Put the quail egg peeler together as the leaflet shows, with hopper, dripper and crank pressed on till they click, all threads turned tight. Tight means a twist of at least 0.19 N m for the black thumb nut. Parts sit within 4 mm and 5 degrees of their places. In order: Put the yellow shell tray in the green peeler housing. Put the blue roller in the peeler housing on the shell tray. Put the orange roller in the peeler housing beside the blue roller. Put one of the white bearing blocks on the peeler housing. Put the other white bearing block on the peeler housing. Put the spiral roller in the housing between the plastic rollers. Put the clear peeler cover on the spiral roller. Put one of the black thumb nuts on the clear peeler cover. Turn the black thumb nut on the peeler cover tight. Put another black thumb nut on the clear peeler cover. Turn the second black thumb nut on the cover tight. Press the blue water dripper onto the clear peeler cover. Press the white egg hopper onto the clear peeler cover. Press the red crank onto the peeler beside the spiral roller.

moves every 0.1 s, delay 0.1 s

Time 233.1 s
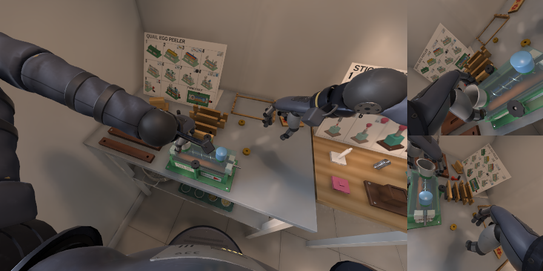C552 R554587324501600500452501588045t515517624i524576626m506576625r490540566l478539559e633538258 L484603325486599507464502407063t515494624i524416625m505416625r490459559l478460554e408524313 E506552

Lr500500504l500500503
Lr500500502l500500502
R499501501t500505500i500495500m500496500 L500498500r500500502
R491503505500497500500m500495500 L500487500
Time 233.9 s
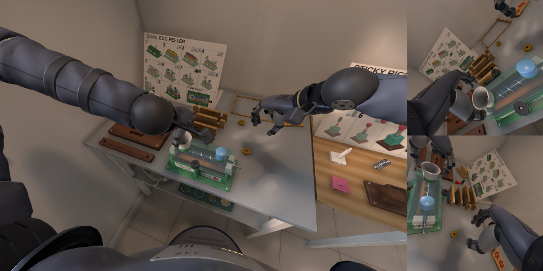C552 R545590330502600501443500582032t515524624i523571625m506572625r490540565l479539559e629537267 L483594326486599507464502407066t515494624i523413625m506413625r490459566l479460559e405520310 E506552

R455513526503486498500t500497501i500501501m500501501r500500501l500500501e469499544 L480488514498504497500
R454513526503486498500i500503500e466501542 L470493521497505496500
R453513525503486499500e463502539 L463495526497506495500
R454513525503486499500m500501500 L459497529497507494500
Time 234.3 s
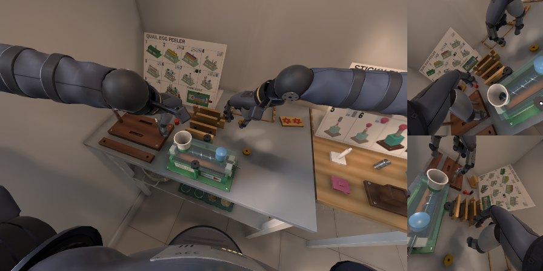C552 R526596341504600505427499568032t515524624i523571625m506571626r490540566l479539560e616537286 L473589333491599504459500409066t515494624i523413625m507412625r490459566l478461560e391521300 E506552

R455514525503486499500 L459497529497508494500
R456513526503485499500 L465497525497506495500
R456513526503485499500 L474498519498505497500
R456513526503486499500e456514524 L486499510
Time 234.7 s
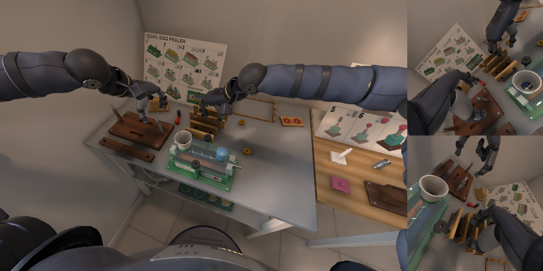C552 R506601352504599509414499551034t515522625i523572625m506572625r490540566l479539560e599540301 L458587344500600500450500413066t515494624i523413625m507412625r490459566l478461560e376531285 E506552

R456513526503486499500e453513521 L495500504500501500500
R456513525503486499500
R456513525503486499500
R456512526503486499500
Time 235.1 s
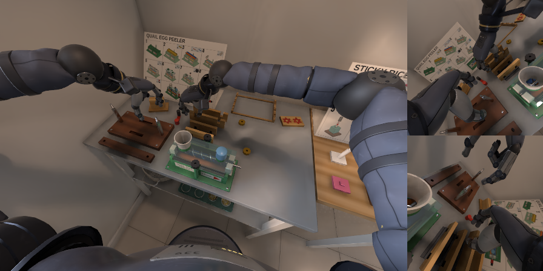C552 R487607363504599513405500532034t515522625i523572625m506572625r490540566l479539560e579546310 L455587346500600500449500414066t515494624i523413625m507412625r490459566l478461560e374533283 E506552

R458512525503487499500
R467510519502490499500
R479507512502493499500
R490503507501496500500
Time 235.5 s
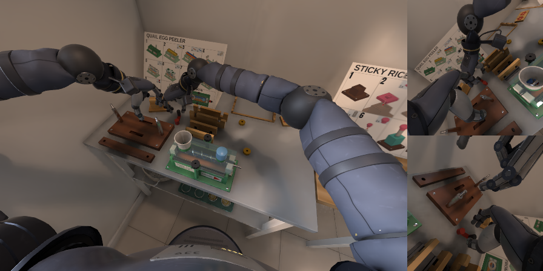C552 R471612372503599516401501515034t515522625i523572625m506572625r490540566l479539560e556556313 L456587346500600500449500414066t515494624i523413625m507412625r490459566l478461560e374533283 E506552

R497500503
R500500501
R500500500501500500500
hold
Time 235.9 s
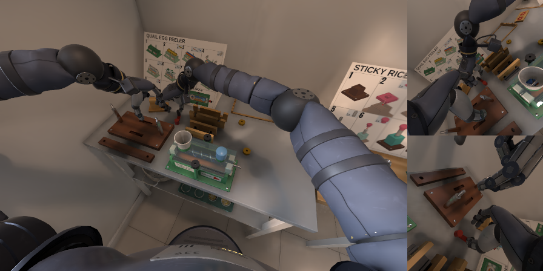C552 R469612374503599517401501512034t515522625i523572625m506572625r490540566l479539560e550558313 L456587346500600500449500414066t515494624i523413625m507412625r490459566l478461560e374533283 E506552

hold
R501514500500499501500
R501528500500498501500e497514498
R500533499
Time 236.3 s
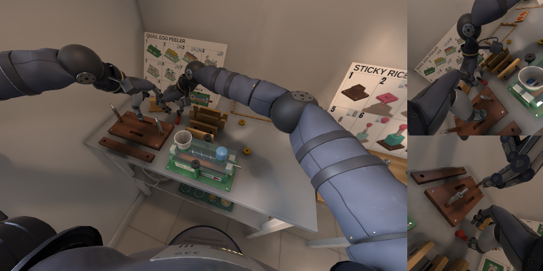C552 R469616374502598517401500511034t515522625i523572625m506572625r490540566l479539560e551559313 L456587346500600500449500414066t515494624i523413625m507412625r490459566l478461560e374533283 E506552

R499530500
R500525500
R500517500t500505500i500497500m500496500
R500509499t500506500i500496500m500495500
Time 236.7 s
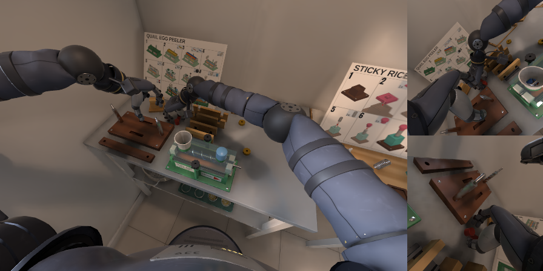C552 R469628374502598517401500511034t515522625i523572625m506571625r490540566l479539560e548566311 L456587346500600500449500414066t515494624i523413625m507412625r490459566l478461560e374533283 E506552

Ri500496500m500495500
Rt500505500i500496500m500495500
Rt500504500i500496500m500495500
Rt500504500i500496500m500495500
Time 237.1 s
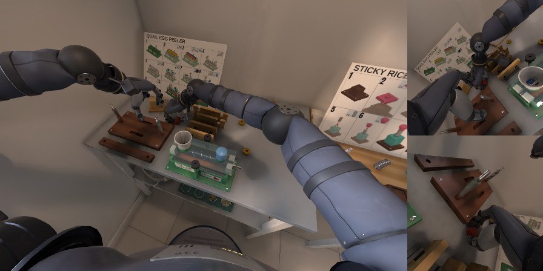C552 R469630374502598518401500511023t515528625i523567625m506566625r490540566l479539560e548568311 L456587346500600500449500414066t515494624i523413625m507412625r490459566l478461560e374533283 E506552

Rt500505500i500496500m500494500
Rt500500499i500496500m500500499
Rt500500499i500496500m500500499
Rt500506499i500499500m500496499
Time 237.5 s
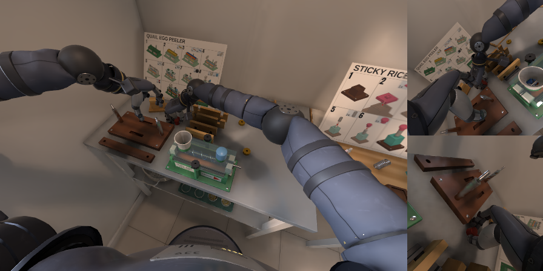C552 R469630374502598518401500511017t515530625i524562625m507563626r490540566l479539560e548568311 L456587346500600500449500414066t515494624i523413625m507412625r490459566l478461560e374533283 E506552

Rt501515497i499497499m499492498r500500498l500501498
Rt501517495i499496498m499491497r500500497l501500497
Rt501517494i499494497m499491496l501500497
R500498500500499500500t501516495i499493498r500500497l501501497
